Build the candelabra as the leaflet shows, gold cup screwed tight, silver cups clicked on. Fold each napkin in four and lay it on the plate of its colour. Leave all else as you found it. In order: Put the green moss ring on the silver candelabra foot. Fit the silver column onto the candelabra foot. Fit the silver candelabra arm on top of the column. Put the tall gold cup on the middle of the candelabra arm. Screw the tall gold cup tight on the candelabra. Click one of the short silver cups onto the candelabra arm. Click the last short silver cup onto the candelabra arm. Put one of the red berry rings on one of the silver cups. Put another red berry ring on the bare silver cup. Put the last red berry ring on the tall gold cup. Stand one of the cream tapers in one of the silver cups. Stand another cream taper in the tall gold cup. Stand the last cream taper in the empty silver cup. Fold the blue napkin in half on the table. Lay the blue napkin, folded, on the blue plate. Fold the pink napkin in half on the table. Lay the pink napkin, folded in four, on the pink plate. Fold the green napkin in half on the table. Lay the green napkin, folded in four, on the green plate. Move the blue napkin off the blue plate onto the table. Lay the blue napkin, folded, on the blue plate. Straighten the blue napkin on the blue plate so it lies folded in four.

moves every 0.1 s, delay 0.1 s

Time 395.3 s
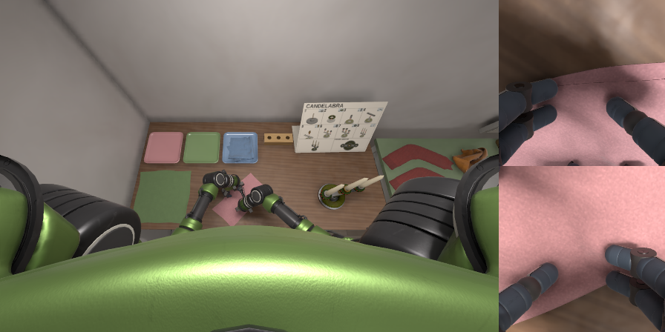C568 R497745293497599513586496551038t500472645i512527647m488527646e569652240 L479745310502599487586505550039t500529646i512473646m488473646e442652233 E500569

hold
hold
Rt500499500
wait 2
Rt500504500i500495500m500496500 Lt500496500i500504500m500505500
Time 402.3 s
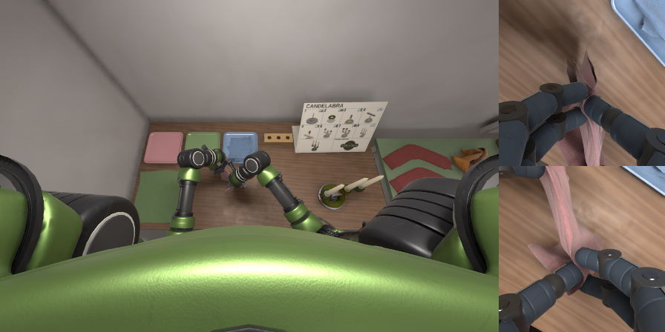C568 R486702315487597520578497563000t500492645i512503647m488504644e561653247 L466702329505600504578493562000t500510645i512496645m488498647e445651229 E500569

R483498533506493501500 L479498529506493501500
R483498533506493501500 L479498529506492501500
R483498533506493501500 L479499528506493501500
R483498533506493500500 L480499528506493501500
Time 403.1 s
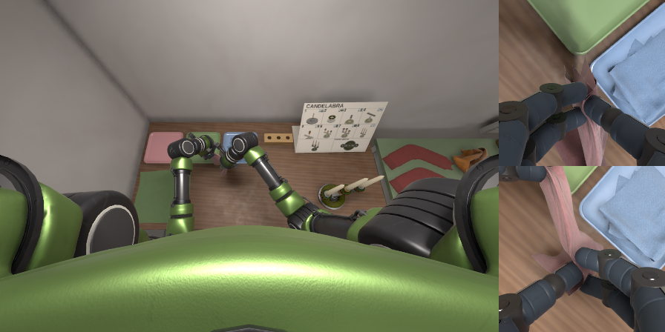C568 R474701337482594531567488574000t500492645i512503647m488504644e548653263 L452701348503598517567485573000t500510645i512496645m488498647e448653239 E500569

R483499533506493500500 L480499528506493500500
R483499533506493499500 L480499528507493500500
R484498533506493499500 L480499527507493500500
R485498530506493499500 L482498525506494500500
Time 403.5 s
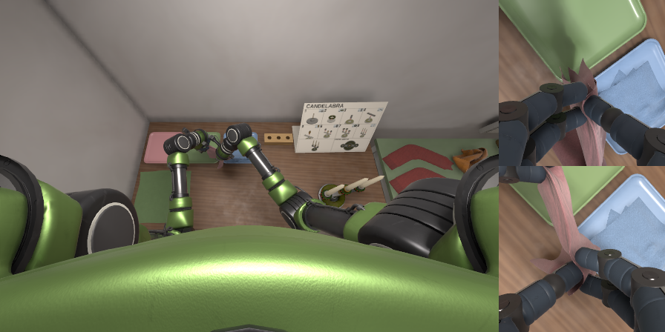C568 R468701349480591535561483578000t500492645i512503647m488504644e542650272 L445701357502597524561480577000t500510645i512496645m488498647e447653244 E500569

R487498526506494500500 L484498522505494500500
R490499520505496500500 L488498517504495500500
R494499514503497500500 L492499511503497500500
L496499506
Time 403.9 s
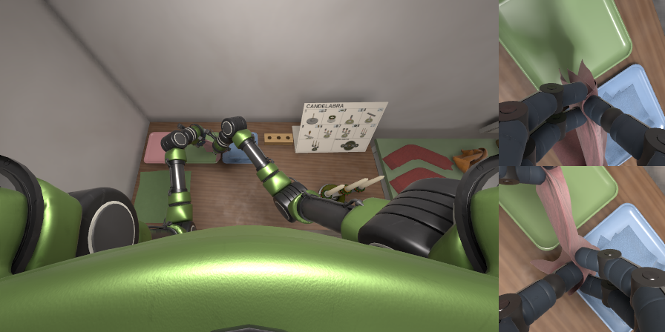C568 R463700357478589539556478580000t500493645i512503647m488504644e537647279 L440700364501596529556476579000t500510645i512496645m488498647e447654249 E500569

R500499502
hold
hold
hold
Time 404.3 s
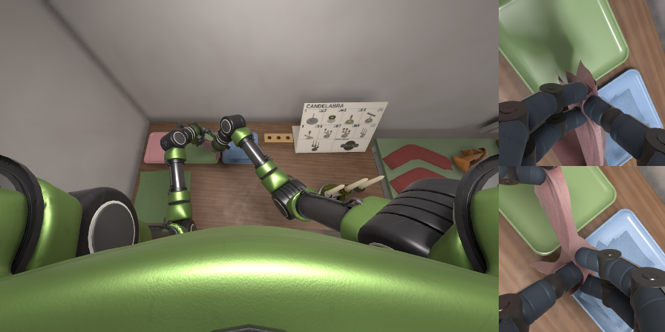C568 R462700359478589539555478581000t500493645i512503647m488504644e536646281 L439700366500595530555475579000t500510645i512496645m488498647e447654250 E500569

hold
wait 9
B500502500
B501509500
B501520500
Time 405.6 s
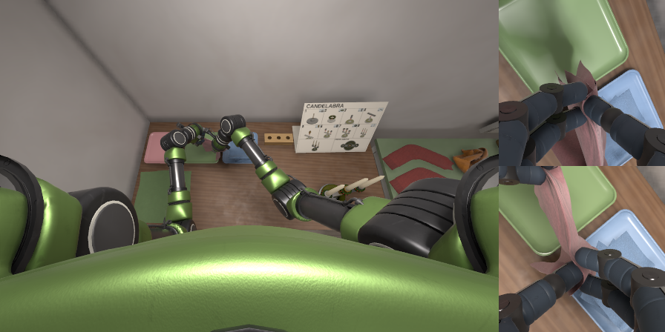C568 R462700359478589540555478581000t500493645i512503647m488504644e535646281 L439700366500595530555475579000t500510645i512496645m488498647e446654250 E500569

B502531500
B502541500
B503549501
B503554501
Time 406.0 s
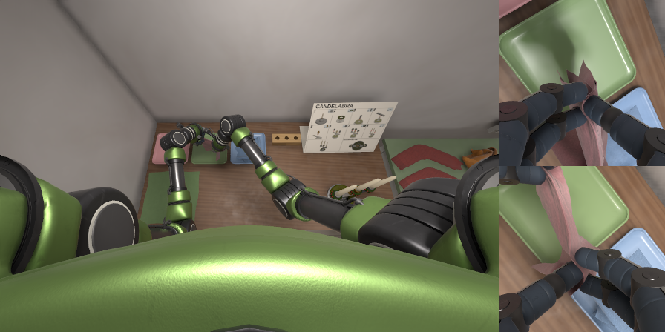C568 R461700359478589539555478581000t500493645i512503647m488504644e537646281 L438700366500595530556475579000t500510645i512496645m488498647e448654250 E500569

B503557500
B503557500
B503556500
B503553500
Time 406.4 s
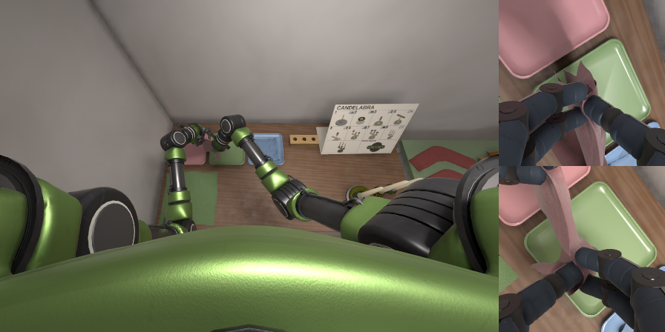C568 R463700359478589540555478581000t500493645i512503647m488504644e539646281 L439700366500595530555475579000t500510645i512496645m488498647e450654250 E500569

B503547500
B502540501
B502531500
B501520500
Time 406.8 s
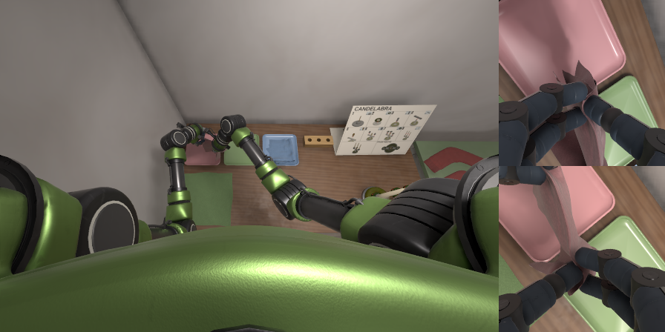C568 R463700359478589540555478581000t500493645i512503647m488504644e539646281 L440701366501595530555474579000t500510645i512496645m488498647e450654250 E500569

B501509500
hold
hold
hold
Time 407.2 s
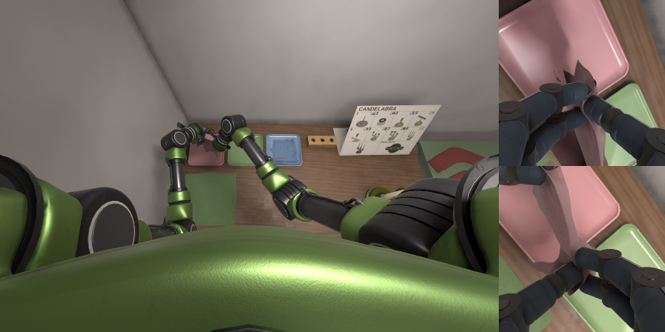C568 R463700359478589540555478581000t500493645i512503647m488504644e536646281 L440700366500595530556475579000t500510645i512496645m488498647e447654250 E500569

hold
hold
hold
hold
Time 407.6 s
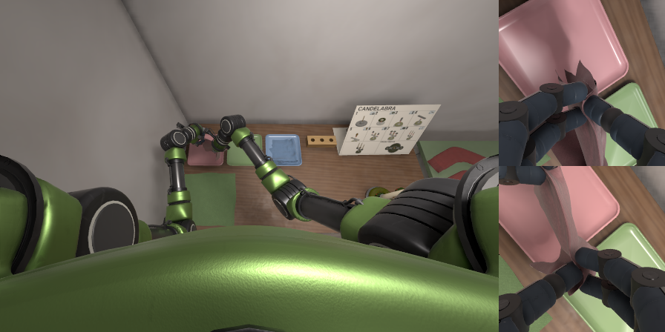C568 R462700359478589540555478581000t500493645i512503647m488504644e536646281 L439700366500595530556475579000t500510645i512496645m488498647e447654250 E500569

hold
hold
R501499499
hold
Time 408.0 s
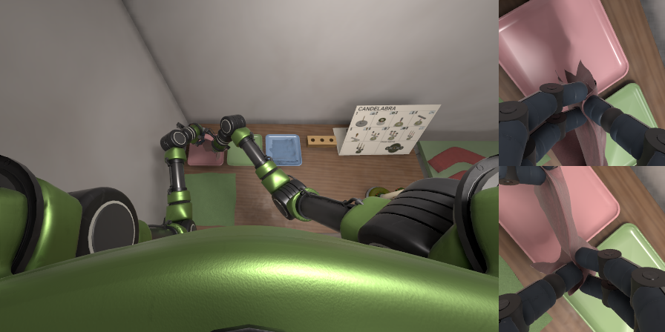C568 R462700359478589540555478581000t500493645i512503647m488504644e535646281 L439700366500595530556475579000t500510645i512496645m488498647e446654250 E500569

L500499499
hold
Re500504500 Le500504501
R502498499e500507500 Le500507501
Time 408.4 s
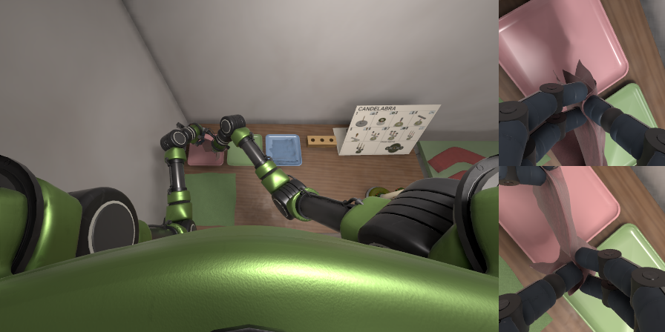C568 R462700359478589540555478581000t500493645i512503647m488504644e536646281 L439700366500595530555475579000t500510645i512496645m488498647e447654250 E500569

Re500511501 Le500511502
Re500513501 L501498499e500514502
Re499516501 Le500516503
Re499518502 Le499519503
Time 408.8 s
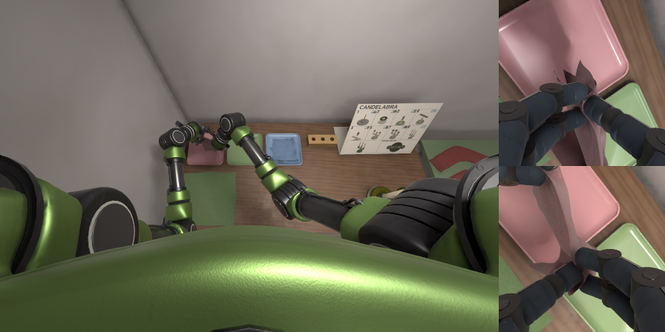C568 R462697359478589540555478581000t500493645i512503647m488504644e535646281 L439697366500595530556475579000t500510645i512496645m488498647e446654250 E500569

Re499520502 Le499521504
Re498522503 Le499523505
Re498524503 Le499525505
Re498525504 Le499527506
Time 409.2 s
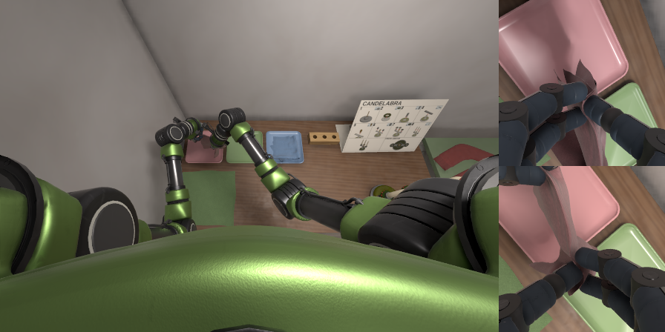C568 R462690359478589540555478581000t500493645i512503647m488504644e535645282 L439690366500595530556475579000t500510645i512496645m488498647e446653251 E500569

Re497525504 Le499528507
Re497525505 Le498528508
Re496525505 Le498527509
Re496524506 Le498527510
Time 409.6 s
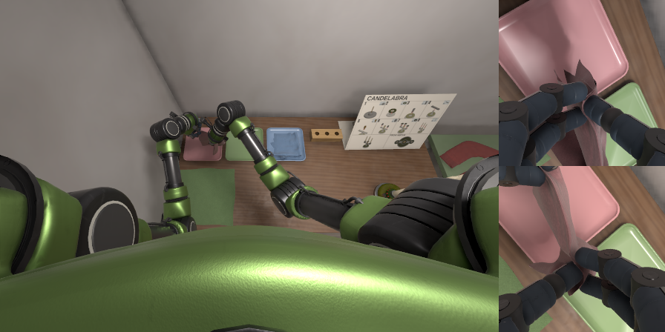C568 R462681359478589540555478581000t500493645i512503647m488504644e534644283 L439681366500595530555475579000t500510645i512496645m488498647e446652252 E500569

Re496524506 Le498527510
Re495524507 Le498527511
Re495524507 Le498527512
Re495523508 Le498527513
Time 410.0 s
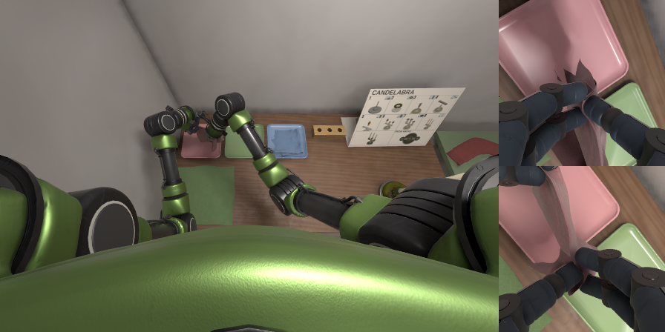C568 R462672359478589540555478581000t500493645i512503647m488504644e533643284 L439672366500595530555475579000t500510645i512496645m488498647e446652255 E500569

Re495523508 Le498527513
Re495522508 L500500499e498525513
Re495519507 Le498522513
R501500499e496516506 Le498519511
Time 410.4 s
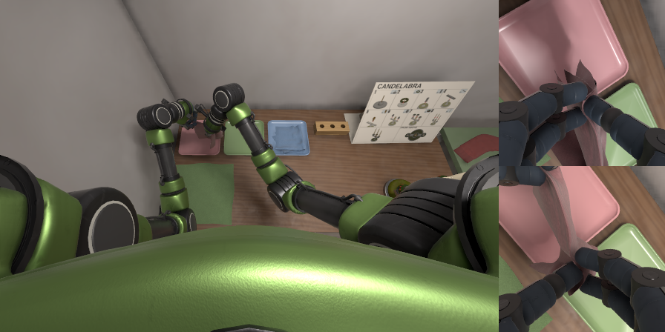C568 R462663359478589540555478581000t500493645i512503647m488504644e532642287 L439663366500595530555475579000t500510645i512496645m488498647e445652259 E500569

Re496513505 Le498515510
Re497510505 Le499512508
L501500499
Re499505503 Le499506505
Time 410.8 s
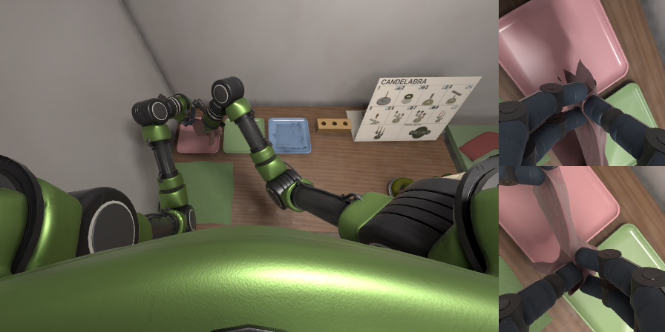C568 R462657359478589540555478581000t500493645i512503647m488504644e530642288 L439657366500595530555475579000t500510645i512496645m488498647e444652262 E500569

hold
hold
hold
hold
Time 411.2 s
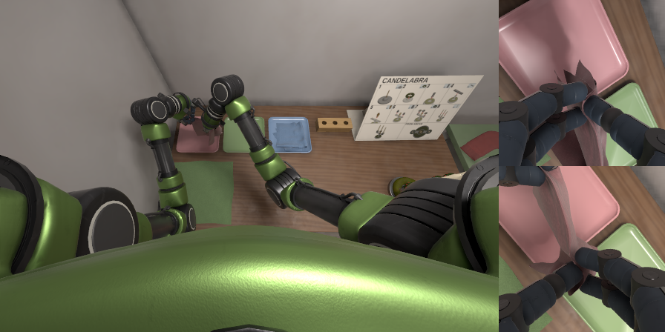C568 R462656359478589540555478581000t500493645i512503647m488504644e530642289 L439656366500595530555475579000t500510645i512496645m488498647e444653263 E500569

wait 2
R501500500 L500500501
R500500503501499500500 L499500503501499500500
R499501507502498500500 L498500507502498500500
R498501512502497500500 L496500511502497500500
R497502518503496500500 L495500516503496500500
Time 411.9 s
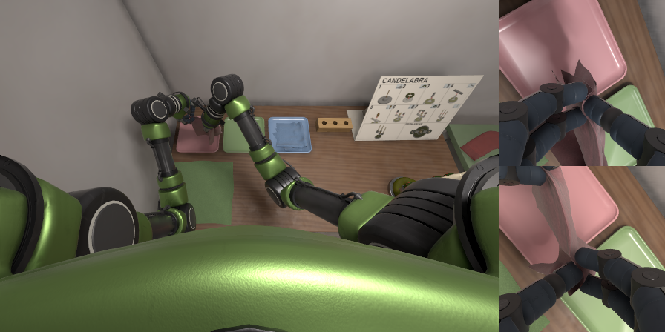C568 R462656360478589540554477581000t500493645i512503647m488504644e530641289 L439656367500595531555474580000t500510645i512496645m488498647e444653263 E500569

R496503524504496499500 L493500520504495500500
R495504528505495499500 L492501524505494500500
R494504530505494499500 L491501527505494500500
R493504532505494500500 L491501528505494500500
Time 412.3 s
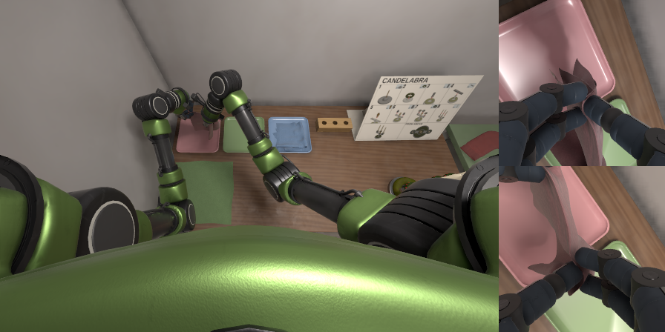C568 R460658368476587543550473583000t500493645i512503647m488504644e528639293 L436657374498594535550471581000t500510645i512496645m488498647e443652266 E500569

R493504533505494500500 L491501529506494500500
R494504533505494499500 L491502528506494499500
R493504533506495499500 L491501528506494499500
R493505533505495499500 L490502528505494499500
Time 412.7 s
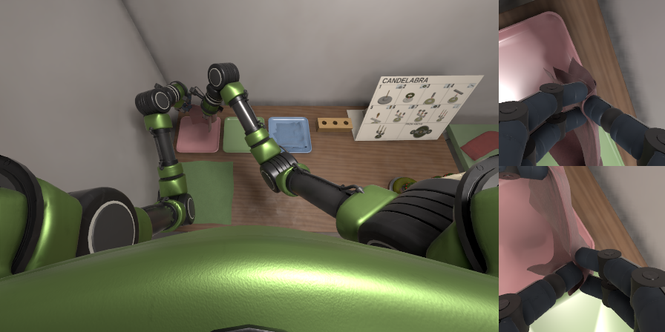C568 R457659379474585545544469584000t500493645i512503647m488504644e525634299 L433658384497592540544466583000t500510645i512496645m488498647e442651270 E500569

R493506533505495499500 L491503528505495499500
R493506533504494499500 L491503528504495499500
R494506533504494499500 L491504528504495499500
R494506533504494499500 L491503528504494499500
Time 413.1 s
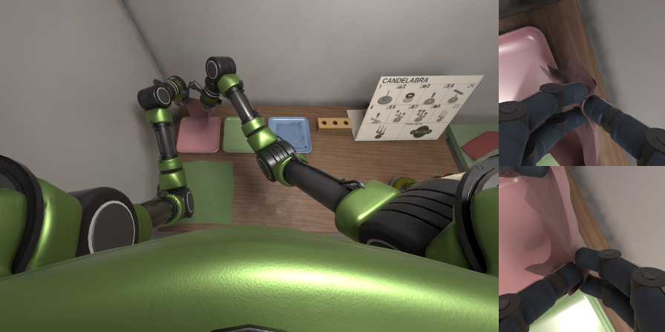C568 R454662390472583548538464585000t500493645i512503647m488504644e522628306 L429659393496590544539461583000t500509645i512496645m488498647e441650275 E500569

R494507533504495499500 L491504527504494499500
R494506531504495499500 L492503526504495499500
R494506529504495498500 L493503524504495499500
R495505524504496498500 L494502520504496499500
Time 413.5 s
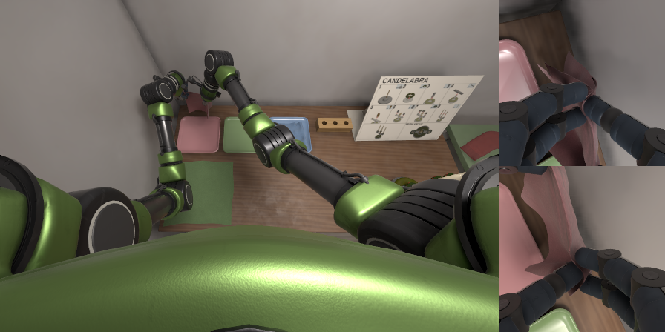C568 R451664401470581550533460586000t500493645i512503647m488504644e519619314 L426660402494588547534457584000t500509645i512496645m488498647e440648281 E500569

R497504519503497499500 L495502516503496499500
R498502513502498499500 L496500511
R500501508 L498500507
R501500504501499500500 L499499503501499500500
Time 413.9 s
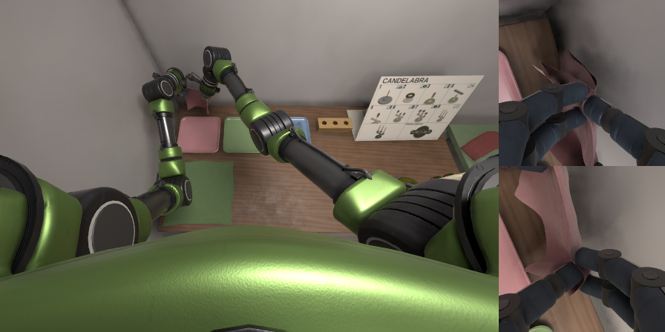C568 R449666407469581551529457585000t500493644i512503647m488504644e516610320 L425661407493587549530455584000t500509645i512496645m488498647e440647284 E500569

hold
hold
hold
hold
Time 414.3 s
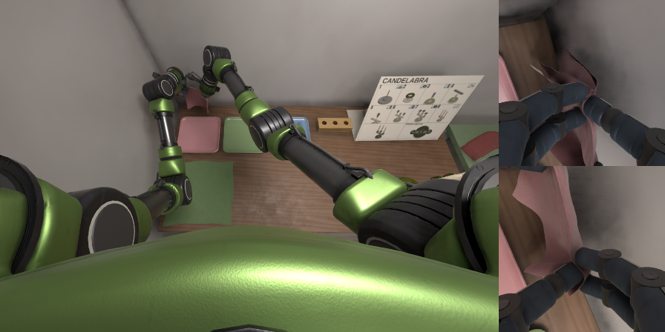C568 R449666409469580551529457585000t500493644i512503647m488504644e515608321 L424661409493587550529454584000t500509645i512496645m488498647e440646285 E500569

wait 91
R503501498 L501500499
R504503498 L502502499
R505507499 L503506499501500500500
R506510499501500500500 L504510499
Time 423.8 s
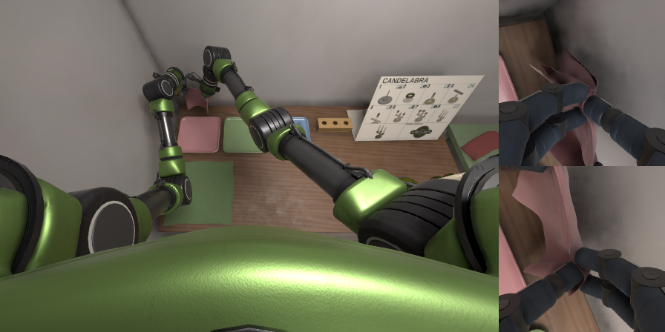C568 R449666409469580551529457585000t500493644i512503647m488504644e516608321 L424662409493587550529454584000t500509645i512496645m488498647e440646285 E500569

R507514499 L505514499
R508516497 L505516497501500500500
R506515492 L504514492500500500500
R504511486498500499500 L503511486499500500500
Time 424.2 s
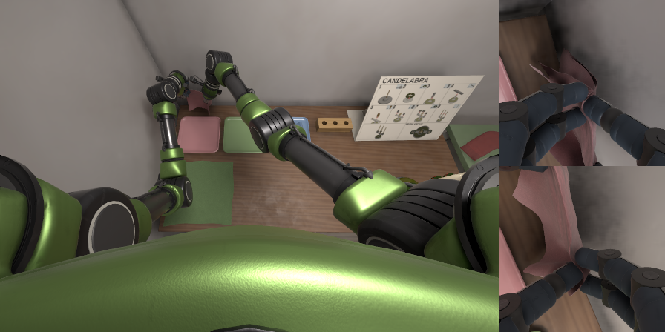C568 R450670409469580552529456585000t500493644i512503647m488504644e516609321 L425665409493586550529454584000t500509645i512496645m488498647e440647283 E500569

R502508482497500499500 L501506482498500501500
R501505480496500500500 L499504480497500501500
R500504478496500500500 L498503479496500500500
R500503478 L498503479496499500500
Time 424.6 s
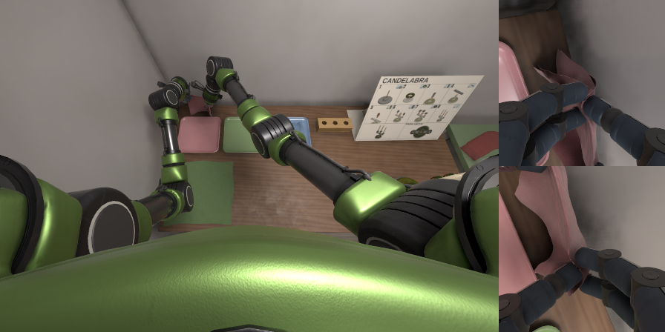C568 R450674405469581550528458586000t500493644i512503647m488504644e517613318 L426669404493587549529455584000t500509645i512496645m488498647e441648279 E500569

R499503478497499500500 L497504479496499500500
R499503478497499500500 L497504479496499500500
R498503478496499500500 L496503479
R498503479496500500500 L497503479497500500500
